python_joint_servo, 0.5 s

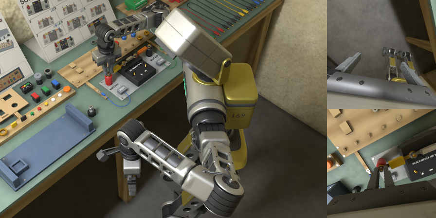R joints 50 63 -45 114 -103 104 101, 395 -305 938, 1 0 -100, -85 -53 -1, 14. L joints 1 115 23 126 -57 93 -138, 292 312 1115, 0 0 -100, 0 -100 0, 110. Torso joints 413. Base. Camera 277 1031 2279, -6 -64 -76, -100 5 4
right.servo_j([0.870, 1.093, -0.788, 1.983, -1.802, 1.810, 1.754])
right.gripper.move(0.014)
left.servo_j([0.013, 1.999, 0.396, 2.196, -0.988, 1.622, -2.416])
left.gripper.move(0.110)
torso.move(0.413)
base.move(0.000, 0.000, 0.000)

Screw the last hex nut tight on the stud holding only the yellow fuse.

right.servo_j([0.874, 1.094, -0.789, 1.985, -1.799, 1.812, 1.712])
right.gripper.move(0.029)
left.servo_j([0.015, 1.998, 0.396, 2.197, -0.988, 1.623, -2.416])
